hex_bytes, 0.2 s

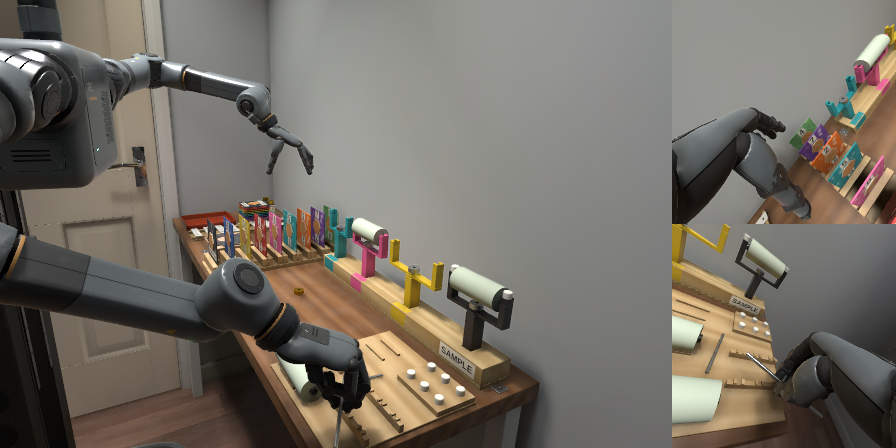R 14 414 516, 19 98 3, 98 -19 -3, 0, tips 17 39 123, 24 56 124, 6 55 125, -13 42 57. L -135 224 1285, 0 100 0, -99 0 -16, 96, tips 17 13 122, 29 -106 123, 6 -107 125, -18 -107 121. Base. Camera 476, 0 29 96, 100 -2 0

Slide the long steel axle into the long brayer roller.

7C57B0854797857585FFF800800800800800800800800800800800800800800800800800800000800800800800800800800800800800800800800800800
